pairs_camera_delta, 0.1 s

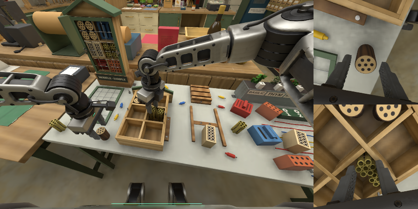R -19 14 468, 0 66 75, 60 -60 53, 35. L -227 101 417, 0 66 75, -6 75 -66, 50. Base. Head 0 49. Camera 444, 0 -66 -75

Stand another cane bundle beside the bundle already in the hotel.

R: position x=+0 y=+1 z=+1 grip=-6 | L: position x=+0 y=+1 z=+1 rotation rx=+0.0 ry=+0.0 rz=+0.0 | base forward=+0 left=+0 turn_left=+0.0 | head pan=+0.0 tilt=-0.1
